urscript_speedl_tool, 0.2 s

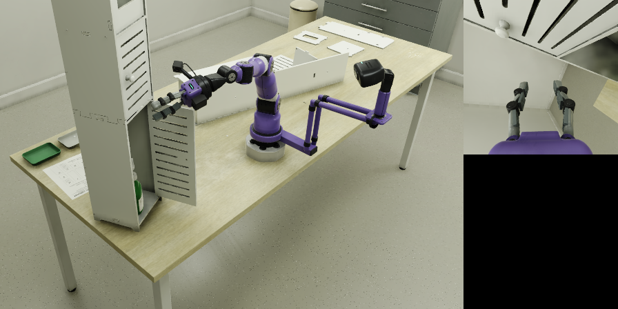R -169 621 1032, -82 24 -52, -6 87 49, 45. Camera 1043, 1 59 81, 100 -2 0

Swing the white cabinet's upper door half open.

speedl(in_tool([0.108, -0.094, -0.084, 0.31, -0.20, 0.61]), a=5)
rq_move(115)
